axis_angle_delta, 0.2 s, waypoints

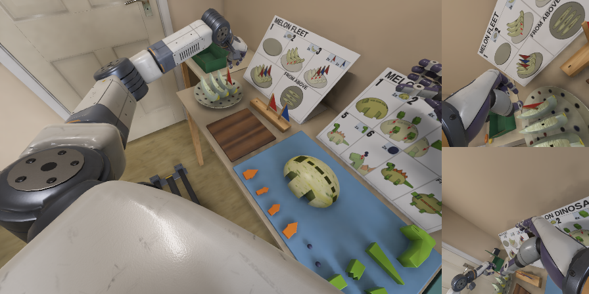R 600 -141 350, 30 95 -4, 95 -30 3, 96, tips 15 -12 123, 21 106 124, 4 106 125, -13 107 122, -28 104 102. L 738 356 163, 22 25 -94, -90 43 -10, 9, tips 15 -30 124, 15 -64 126, 6 -44 74, -10 -40 66, -21 -39 60. Base. Camera 110 38 558, 48 30 -83, 53 -85 0

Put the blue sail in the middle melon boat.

right position: 0.0 0.0 0.0
left position: -1.3 -5.2 0.0; rotation: 0.46 0.34 0.82 0.9; gripper: 0.9; thumb: 0.0 0.0 0.0; index: 0.0 0.0 0.0; middle: 0.0 0.0 -0.1; ring: 0.0 0.0 0.0; little: 0.0 0.0 0.0
base: 0.0 0.0 0.0
